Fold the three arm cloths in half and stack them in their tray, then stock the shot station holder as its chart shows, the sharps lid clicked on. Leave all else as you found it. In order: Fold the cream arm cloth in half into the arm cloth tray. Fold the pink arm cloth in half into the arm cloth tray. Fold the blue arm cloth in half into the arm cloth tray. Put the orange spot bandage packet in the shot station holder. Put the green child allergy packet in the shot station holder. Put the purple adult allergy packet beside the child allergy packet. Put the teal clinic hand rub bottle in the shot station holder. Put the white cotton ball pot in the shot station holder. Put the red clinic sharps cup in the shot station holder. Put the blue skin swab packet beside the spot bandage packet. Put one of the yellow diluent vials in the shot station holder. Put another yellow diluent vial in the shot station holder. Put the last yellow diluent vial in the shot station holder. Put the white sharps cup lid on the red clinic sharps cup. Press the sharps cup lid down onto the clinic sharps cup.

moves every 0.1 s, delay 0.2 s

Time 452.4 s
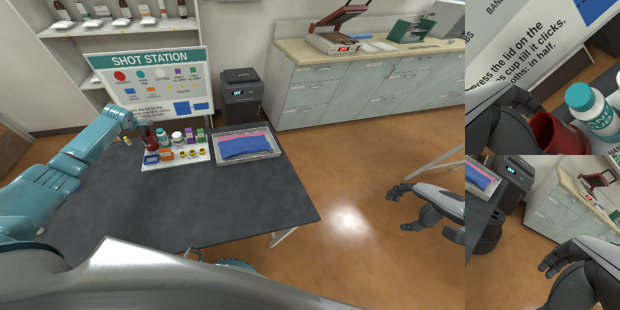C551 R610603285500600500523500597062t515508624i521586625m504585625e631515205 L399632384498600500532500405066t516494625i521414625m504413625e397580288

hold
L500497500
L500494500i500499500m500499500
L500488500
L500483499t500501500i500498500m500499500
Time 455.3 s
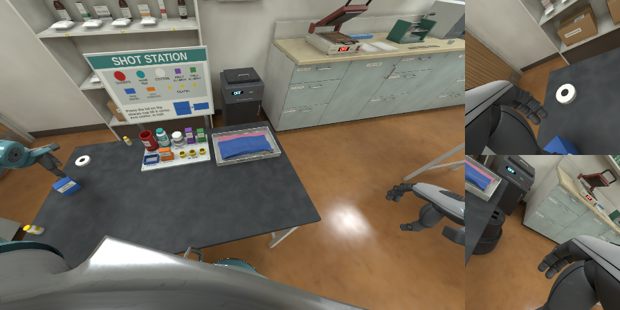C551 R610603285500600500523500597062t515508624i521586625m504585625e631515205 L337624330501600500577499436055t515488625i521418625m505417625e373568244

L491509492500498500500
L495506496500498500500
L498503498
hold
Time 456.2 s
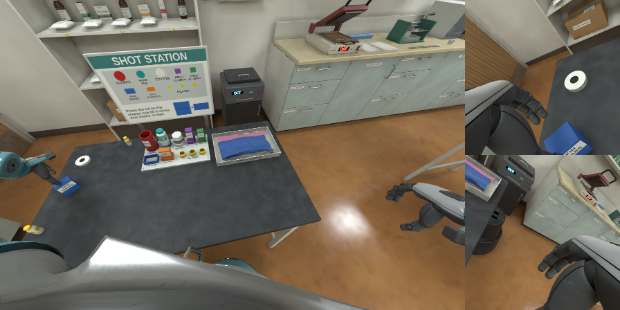C551 R610603284500600500523500597062t515508624i521586625m504585625e631515205 L332629326500600500580500440055t515488625i521418625m505417625e374570242

L500513501t500498500i500502500
L500517501t500497500i500502500
L500519500t500493499i500505499m500503499
L500518500t500499500i500501500m500501500
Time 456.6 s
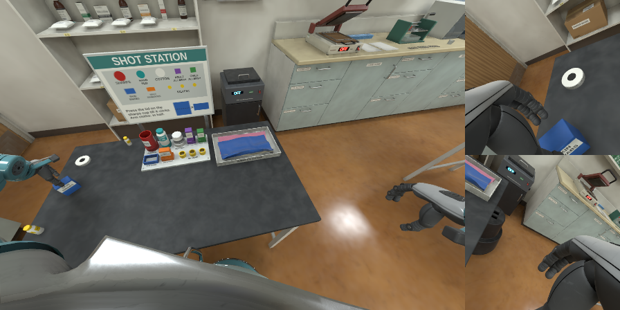C551 R610603285500600500523500597062t515508624i521586625m504585625e631515205 L332634326500600500580500440051t515485625i521420625m505419625e374571243

L500516500e501502504
L500511500t500504500i500499500m500501500e501501503
L500506500t500502500
L500503500
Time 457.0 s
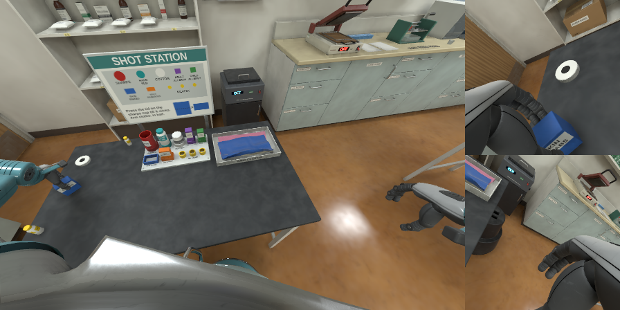C551 R610603285500600500523500597062t515508624i521586625m504585625e631515205 L332641326500600500580500440048t515484625i521421625m505420625e375574244

hold
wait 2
Lt500495500i500505500m500505500
hold
Lt500495500m500504500
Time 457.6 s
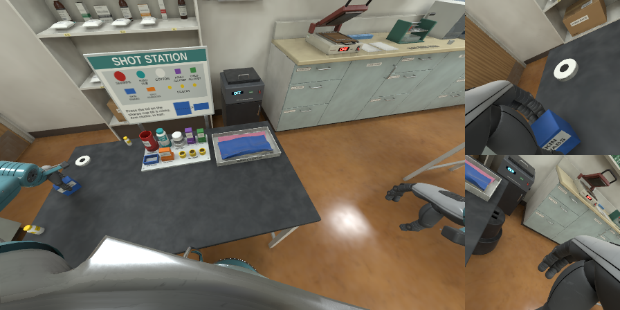C551 R610603285500600500523500597062t515508624i521586625m504585625e631516205 L332642326500600500580500440048t515485624i521422625m505421625e376574245

Lt500496500i500504500m499504500
Lt500496500i500504500m499504500
Lt500496500i500504500m500504500
Lt500495500i500504500m500504500
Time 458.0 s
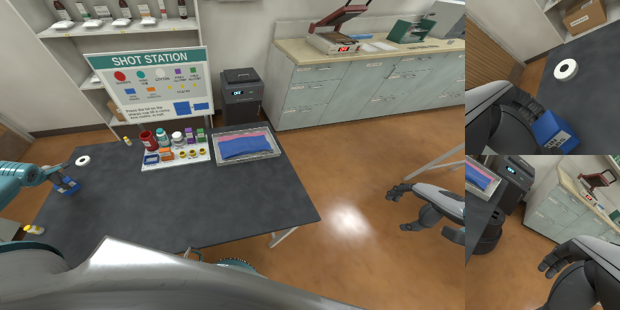C551 R610603285500600500523500597062t515508624i521586625m504585625e631516205 L332642326500600500580500440038t515480625i521426625m505426625e376574245

Lt500500499i500504500m500505500
Lt500497499i500501500m500501500
Lt500492498i500502499
Lt501488498i500503499m500500499
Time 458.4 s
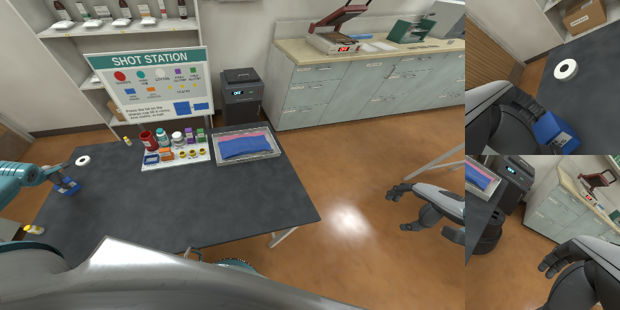C551 R610603285500600500523500597062t515508624i521586625m504585625e631516205 L332642326500600500580500440031t515478624i521431625m504432625e376574245

Lt501490498i500504499m500502499
Li500506499m500504499
hold
hold
L500498500t500492499
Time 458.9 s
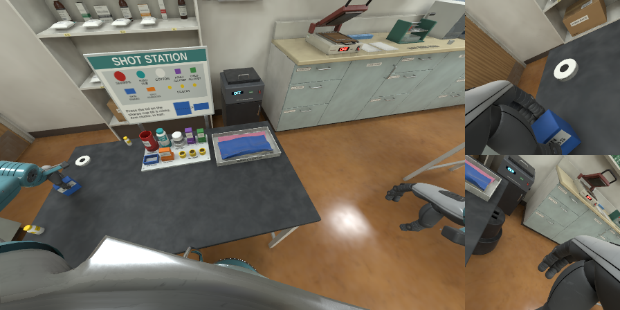C551 R610603285500600500523500597062t515508624i521586625m504585625e631516205 L332642326500600500580500440029t515475624i521431625m504431625e376574245

L500495500
L500490500
L500486500
L501482500
L502479501
